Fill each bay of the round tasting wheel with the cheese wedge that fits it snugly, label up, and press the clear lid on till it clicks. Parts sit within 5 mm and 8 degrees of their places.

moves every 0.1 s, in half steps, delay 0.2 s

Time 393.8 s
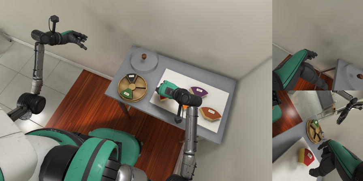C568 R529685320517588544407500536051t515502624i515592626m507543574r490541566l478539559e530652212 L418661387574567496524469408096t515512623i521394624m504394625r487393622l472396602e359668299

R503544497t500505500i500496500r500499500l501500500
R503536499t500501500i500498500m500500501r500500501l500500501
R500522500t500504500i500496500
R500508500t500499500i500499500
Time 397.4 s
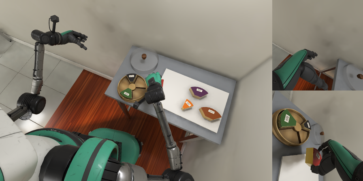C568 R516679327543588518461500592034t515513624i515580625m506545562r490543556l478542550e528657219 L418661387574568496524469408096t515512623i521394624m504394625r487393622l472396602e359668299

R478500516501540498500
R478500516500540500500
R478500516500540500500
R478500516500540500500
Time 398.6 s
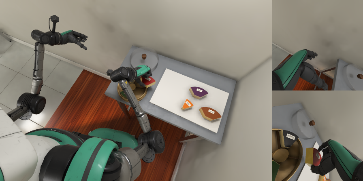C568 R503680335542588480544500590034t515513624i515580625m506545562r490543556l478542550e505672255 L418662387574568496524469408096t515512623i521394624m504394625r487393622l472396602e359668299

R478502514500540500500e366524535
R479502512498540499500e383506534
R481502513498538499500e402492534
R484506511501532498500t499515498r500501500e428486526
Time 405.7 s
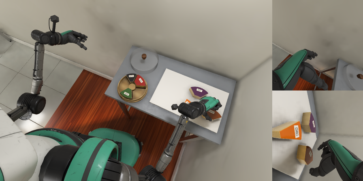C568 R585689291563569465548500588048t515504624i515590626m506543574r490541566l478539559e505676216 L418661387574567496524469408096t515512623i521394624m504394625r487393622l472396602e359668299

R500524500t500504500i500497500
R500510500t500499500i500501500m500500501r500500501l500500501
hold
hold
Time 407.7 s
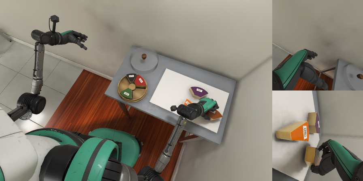C568 R585692291563569466547500588033t516514624i515580625m506544568r490540560l479540555e504677215 L418662387574568496524469408096t515512623i521394624m504394625r487393622l472396602e359668299

R450448517500478500500m500500497r500501498l500501498
R429472523500470500500
R417490527500466500500
R410500529500462500500m500501498r499501499l500501499
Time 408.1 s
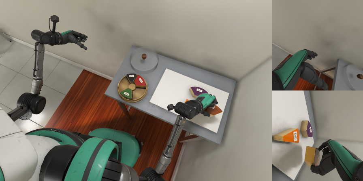C568 R578680294567569473537500593033t516514624i515580625m506544565r491541558l479540552e506675214 L418662387574568496524469408096t515512623i521394624m504394625r487393622l472396602e359668299

R408502530500460500500
R408504528499460502500
R408504530499460502500t499515498r500501499
R409502531500460500500
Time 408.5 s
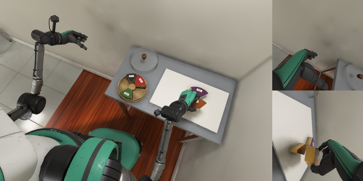C568 R559680301572569493510500600034t516514624i515580625m506545562r490542557l478541551e502675207 L418662387574567496524469408096t515512623i521394624m504394625r487393622l472396602e359668299

R410502529500460500500
R410502529501462503500
R409502531501462503500
R411502531499460502500
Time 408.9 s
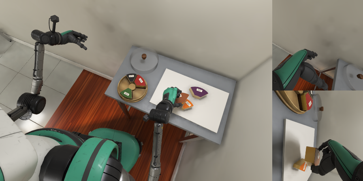C568 R540680308571569513481500598034t515514624i515580625m506545562r490542556l478541551e501673201 L418662387574567496524469408096t515512623i521394624m504394625r487393622l472396602e359668299

R412502529500460500500
R412502529500460500500
R412502529499460502500
R414500530499460502500
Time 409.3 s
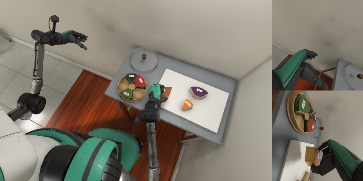C568 R521681316564569533455500589034t515514624i515580625m506545562r490542556l478541551e505671200 L418662387574568496524469408096t515512623i521394624m504394625r487393622l472396602e359668299

R414500530500460500500
R413502532502460501500
R413502532502460501500
R415500533499460502500
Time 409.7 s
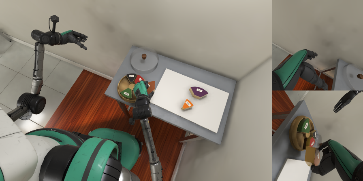C568 R502681323552569550431501572034t515514624i515580625m506545562r490542556l478541551e511668204 L418662387574568496524469408096t515512623i521394624m504394625r487393622l472396602e359668299

R415500533499460502500
R417500533500460500500e518502559
R420504530500462500500
R432508528499468502500
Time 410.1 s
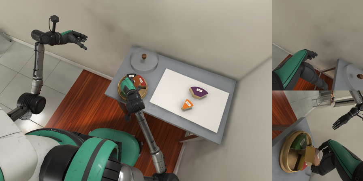C568 R486681329538569561415500553034t515514624i515580625m506545562r490542556l478541551e518667214 L418661387574568496524469408096t515512623i521394624m504394625r487393622l472396602e359668299

R446514522499476502500
R468514513502484501500
R485512506502492501500
R495506503
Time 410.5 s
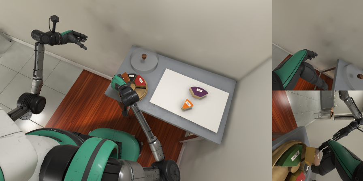C568 R470683335523570568405500532034t515514624i515580625m506545562r490542556l478541551e518668225 L418662387574568496524469408096t515512623i521394624m504394625r487393622l472396602e359668299

hold
hold
hold
R502506501
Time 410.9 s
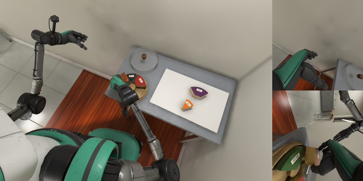C568 R468685336520569569404500528034t515514624i515580625m506545562r490542556l478541551e518668225 L418661387574567496524469408096t515512623i521394624m504394625r487393622l472396602e359668299

R502514501499498502500
R502524501
R502530501
R502534501502500501500
R500532500
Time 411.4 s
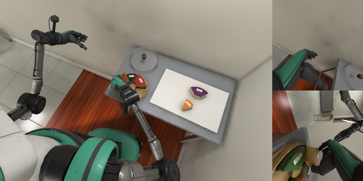C568 R468687337519570569404499528034t515514624i515580625m506545562r490542556l478541551e518668225 L418662387574567496524469408096t515512623i521394624m504394625r487393622l472396602e359668299

R501526498
R500518500t500511499i501488499r500501500
R500510500t500504500i500496500r500501500
Rt500499500i500501500r500499500
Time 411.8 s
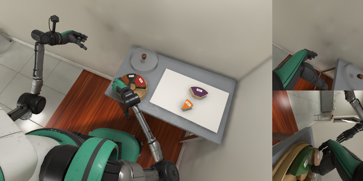C568 R469695337519569570404499528034t515514624i515580625m506545562r490542556l478541551e517669223 L418662387574567496524469408096t515512623i521394624m504394625r487393622l472396602e359668299

Rt500499500i500501500r500499500
Rt500498500i500502500
Rt500498500i500502500
Rt500497500i500503500
Ri500502500m500499503r500499502l500499501
Rt501499500m500499507r500497503l501497503
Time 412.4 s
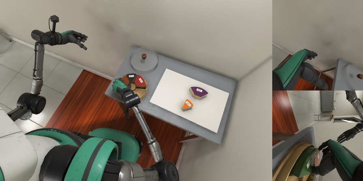C568 R469696337519569570404499528039t514510624i515584625m506545562r490542556l478541551e517669223 L418662387574567496524469408096t515512623i521394624m504394625r487393622l472396602e359668299

Rm500498507r500499506l500498505
Rm500500506r500500504l500499503
Rm500500505r500500503l500500502
Rr500500502l501500502
R499498497t500498500i500501500r500500502
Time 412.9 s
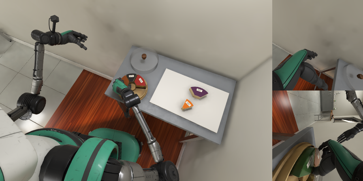C568 R469696337519569570404499528040t515509624i515585625m506543570r490540562l478539556e517669223 L418662387574567496524469408096t515512623i521394624m504394625r487393622l472396602e359668299

R499486497r500500502l500500502
R501472498t500497500i500503500m500500501r500500502l500500502e501500504
R505452497t500496500i500505500e506494506
R510436491t500497500i500503500r500500501e516486503
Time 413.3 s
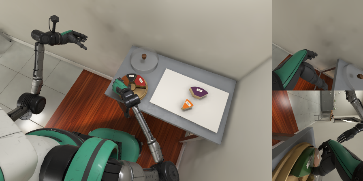C568 R469695337519569570404499528042t515508624i515586625m506543573r490540564l479539558e518669223 L418662387574567496524469408096t515512623i521394624m504394625r487393622l472396602e359668299

R525432475t500496500i500504500e532468487
R541442459e539454465
R551456450498500499500e541444446
R551470448e532442437
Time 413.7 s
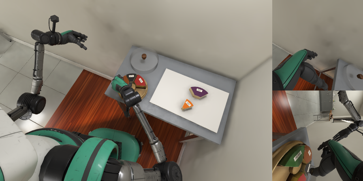C568 R471684334519569570404499528048t515504624i515590625m506543574r490540566l479539559e521665222 L418662387574567496524469408096t515512623i521394624m504394625r487393622l472396602e359668300

R542482457
R526490473
R513496487
hold
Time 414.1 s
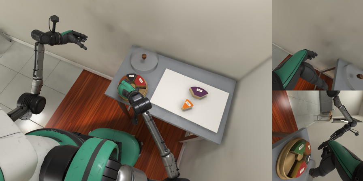C568 R481676324519569569404499527050t515502624i515592625m506543574r490540566l479539559e528654210 L418661387574567496524469408096t515512623i521394624m504394625r487393622l472396602e359668299

hold
hold
hold
B500499494
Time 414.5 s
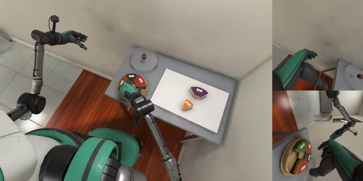C568 R483676322519569569404499528051t515502624i515592625m506543574r490540566l479539559e528653208 L418662387574567496524469408096t515512623i521394624m504394625r487393622l472396602e359668299

B500496483
B500492470
B500489458
R505500497500500500500 B500487447
B499484438
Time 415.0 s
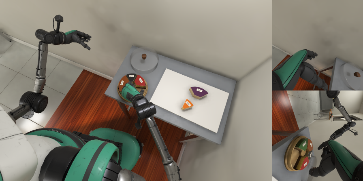C568 R488676319523570568405500532051t515502624i515592625m506543574r490540566l479539559e528653203 L425662386574567493519469407096t515512623i521394624m504394625r487393622l472396602e363668302

B499482431
B499481426
B499481422
R500500500 B499480420
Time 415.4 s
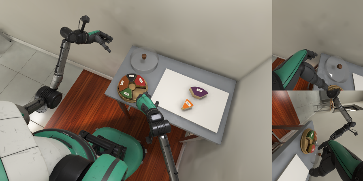C568 R508676303534570563412500548051t515502624i515592625m506543574r490540566l479539559e527653182 L458662380571567480503469405096t515512623i521394624m504394625r487393622l472396602e382668308

B499480421
B499481424
B499482428
B499484435
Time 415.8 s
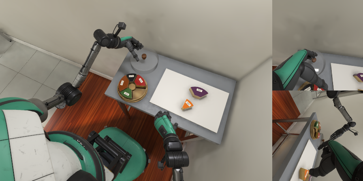C568 R530676277548570554426500567051t515502624i515592625m506543574r490540566l479539559e520653155 L499662364564568464481469407096t515512623i521394624m504394625r487393622l472396602e408668311

B500486444
B500488454
B500491465
B500494477
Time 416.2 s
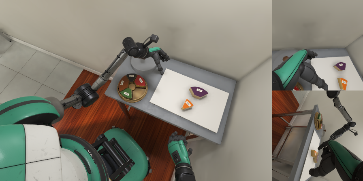C568 R542676252557570544440499580051t515502624i515592625m506543574r490540566l479539559e509653134 L529661343556568453464469412096t515512623i521394624m504394625r487393622l472396602e429668309

hold
hold
hold
hold
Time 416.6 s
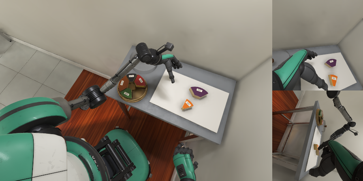C568 R546676242560570539446499584051t515502624i515592625m506543574r490540566l479539559e505653127 L540661333553568449457469415096t515512623i521394624m504394625r487393622l472396602e438668307

hold
hold
hold
Li498500500m500512501r500507501l500501500
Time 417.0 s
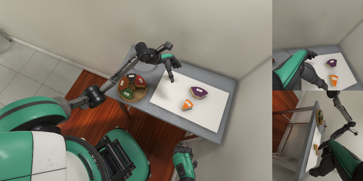C568 R546676243560570539446500584051t515502624i515592625m506543574r490540566l479539559e505653127 L539662334553567448457469415096t515512623i521394624m504394625r487393622l472396602e437668307

Li496500500m500543488r500533498l502518507
Li495500500m501558464r502561474l505549500
Lm502541455r502553453l507561474
Li498500500m502518467r504528453l505542452
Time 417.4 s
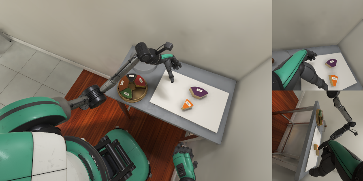C568 R546676243560570539446500584051t515502624i515592625m506543574r490540566l479539559e505653127 L539662334553567448457469415093t515512623i519394624m504414624r487407623l472401605e437668307

Lm501504487r502506474l503514463
Lm500502493r500501492l500500482
Lr500499495l500499494
L504502499502500501500t500495501i500505501m500500497
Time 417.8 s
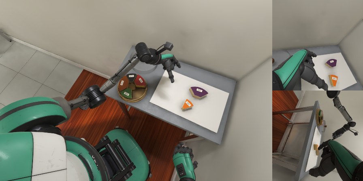C568 R546676243560570539446500584051t515502624i515592625m506543574r490540566l479539559e505653127 L539661334553568449457469415072t515512623i515395624m506456579r490461571l479462565e437668307

L514506496504500501500t500490502i500510502e500496506
L529516489509500503500t500492501e502490513
L548528482517500506500t500495500i500506500e511484512
L566536478523500506500t500496500i500504500e521476513
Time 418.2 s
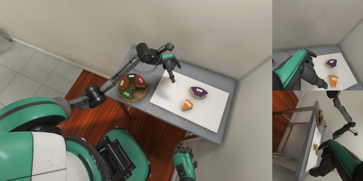C568 R546676243560570539446500584051t515502624i515592625m506543574r490540566l479539559e505653127 L541662334553568449457470415063t515507624i515400625m506457574r490460566l478461559e438667308

L581544472527500507500t499500500i499500500e534468512
L588550471529498508500t500492501i500507501m500500499r500500499l501499499e544458513
L588550471531498508500t500499500i500501500m500500499r499500500l501500500e554454501
L580550474528496510500t500497500i500503500r500500499e561462483
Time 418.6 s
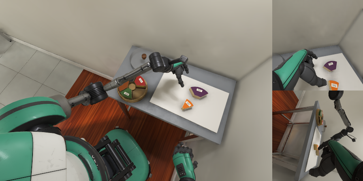C568 R546676243560570539446500584051t515502624i515592625m506543574r490540566l479539559e505653127 L553670330549578460458481411055t515501625i515406626m506457574r490460566l478461559e442662310

L567548476523496508500t500488500i500511500m500500498r500500498l500500499e558472467
L548542482517498506500t500500499i500501500m500500501r501500500l500500501
L528528491510498501500t500504499i500495499r500500501l500500501
L512518496504498499500
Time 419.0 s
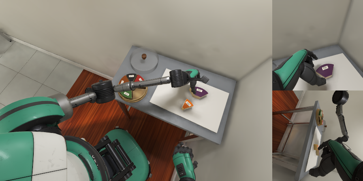C568 R546676243560570539446500584051t515502624i515592625m506543574r490540566l479539559e505653127 L570681325544587477460496408045t515495625i515413626m506457573r490460565l479461559e454654308

Lt500503500
L500502500
hold
hold
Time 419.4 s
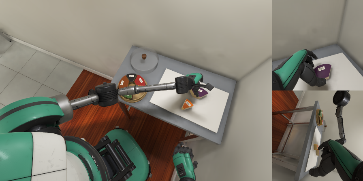C568 R546676243560570539446500584051t515502624i515592625m506543574r490540566l479539559e505653127 L574685324543588482461500408051t515498624i515408625m506457574r490460566l479461560e457653304

L503510497t500499500i500501500
L504524493500502500500t500497500i500503500
L507538492t500496500i500505500m500500499
L507544492t500491501i500510501m500500497r500500498l500499498
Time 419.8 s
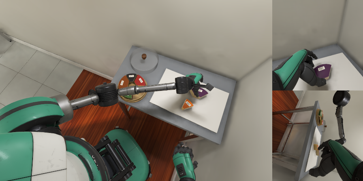C568 R546676243560570539446500584051t515502624i515592625m506543574r490540566l479539559e505653127 L574686323543588482461500408051t515499624i515408625m506457574r490460566l479461560e457653304

L504536493t500496500i500503500m501500500r500501500l500499500
L501522496t500496500i500505500m500500501r500500499
L500510500t500501500i500497500r500500501l500500501
hold
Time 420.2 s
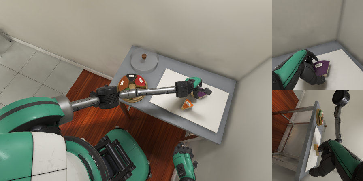C568 R546676243560570539446500584051t515502624i515592625m506543574r490540566l479539559e505653127 L575694322543588481460500408040t515491625i515416626m506457573r490460565l478460559e458654301

hold
Lt500499500i500503500
Lt500497500
Li500504500
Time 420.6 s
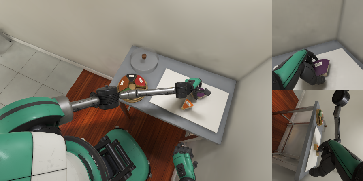C568 R546676243560570539446500584051t515502624i515592625m506543574r490540566l479539559e505653127 L575696322543588482460500408042t515492625i515414626m506456574r490460566l478460560e458654301

Li500504500
Lt500497500i500504500
Li500499500
Lt500501500i500501500
Lt501496499i501507499m500500499r500500499l501500499
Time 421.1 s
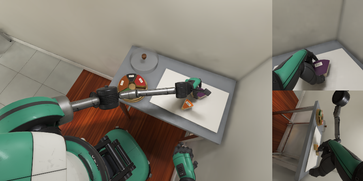C568 R546676243560570539446500584051t515502624i515592625m506543574r490540566l479539559e505653127 L575696322543588482460500408037t515489625i515418626m506456574r490460566l478460560e458654301

Lt501490499i501513499m500500497r500500497l501500497
Lt501486498i501514498
L498496499m500500497r500500497l501500497
L498484499t501484498i501515498m500500497r500500497
L500468500500502500500m500500497r500500497l500500498
L498444499m500500497r500500497l500500498
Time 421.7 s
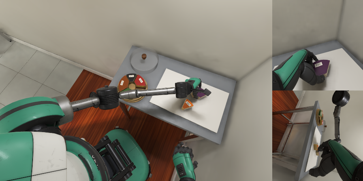C568 R546676243560570539446500584051t515502624i515592625m506543574r490540566l479539559e505653127 L575696322543588482460500408034t515488624i515421625m506456571r490460563l479460557e458655301

L491428501500504500500m500500497r500500497l500500498
L480432502500514500500
L467450504500522500500m500500497r500499498l500499498e468504540
L453474503500532500500
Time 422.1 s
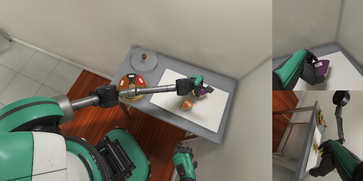C568 R546676243560570539446500584051t515502624i515592625m506543574r490540566l479539559e505653127 L575688322543588481459500409034t515488624i515421625m506456567r490460560l479460554e458653303

L444490504500538500500
L441500505499540502500t500485499m500499498r499499499l500499499
L442500504500540500500
L442500502498542499500
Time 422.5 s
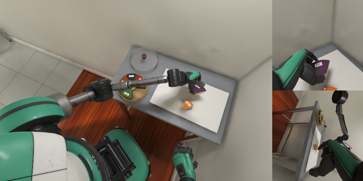C568 R546676243560570539446500584051t515502624i515592625m506543574r490540566l479539559e505653127 L565679322538588473441501419034t515488624i515421625m506456564r491459557l479459552e448656312

L442502504498542499500r500498499
L442502504500542500500
L442502504500540500500
L442500504499540502500
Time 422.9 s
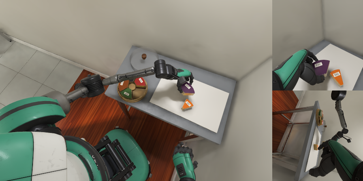C568 R546676243560570539446500584051t515502624i515592625m506543574r490540566l479539559e505653127 L553679323528588463420501440035t514488625i515421625m506455562r490458556l478458551e437658319

L444500504497542501500
L444500504497542501500
L442502504500540500500
L442502504500540500500
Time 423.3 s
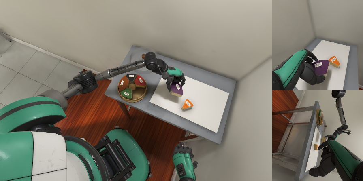C568 R546676243560570539446500584051t515502624i515592625m506543574r490540566l479539559e505653127 L540680323516589456406500466035t514488625i515421625m506455562r490457556l478458551e428658323

L444502504499540502500
L444500504499540502500
L444500502500542500500
L442502502500542500500
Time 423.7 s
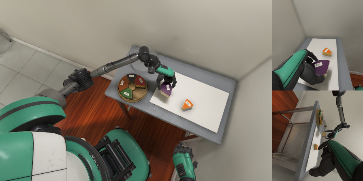C568 R546676243560570539446500584051t515502624i515592625m506543574r490540566l479539559e505653127 L529680324505589454400501491035t514488625i515421625m506455562r490457556l478458551e423656326

L442500502497540501500
L442500502499540502500
L444500502499540502500
L445500500499540502500t502484498
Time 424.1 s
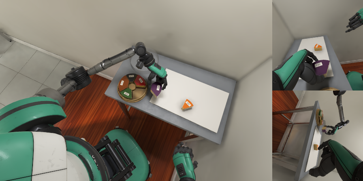C568 R546676243560570539446500584051t515502624i515592625m506543574r490540566l479539559e505653127 L515681324489588455403501524035t514488625i515421625m506455562r490457556l478458551e420655327

L443500500499540502500
L442502502500540500500
L445504500500538500500
L454508499499534502500
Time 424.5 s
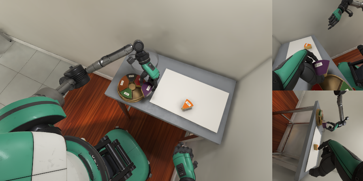C568 R546676243560570539446500584051t515502624i515592625m506543574r490540566l479539559e505653127 L503681325476588460414500551035t514488624i515421625m506455562r490457556l478458551e418654329

L464514500499526502500
L478516501499516502500
L487514500499508502500
L496506499
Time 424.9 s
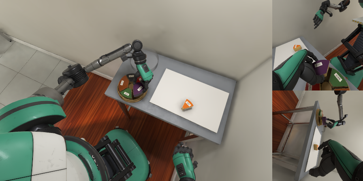C568 R546676243560570539446500584051t515502624i515592625m506543574r490540566l479539559e505653127 L493683325468588466429500570034t514488624i515421625m506455562r490457556l478458551e417653329

hold
hold
L502504501
L502510501
